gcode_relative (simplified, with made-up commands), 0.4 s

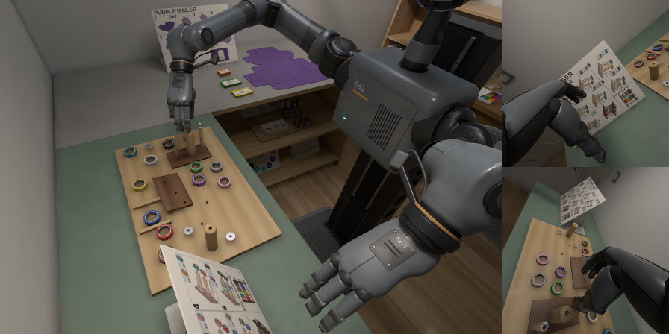R 568 -273 189, 0 1 -100, 51 86 1, 50, tips 17 13 124, 27 80 125, 6 80 125, -13 40 66. L 498 321 269, 0 0 -100, -100 0 0, 96, tips 17 13 122, 29 -106 123, 6 -107 125, -18 -107 121. Base. Camera 707 388 660, -34 -62 -71, -90 44 5

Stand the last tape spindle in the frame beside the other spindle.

T1 G91 G1 X14.9 Y95.4 Z0.6
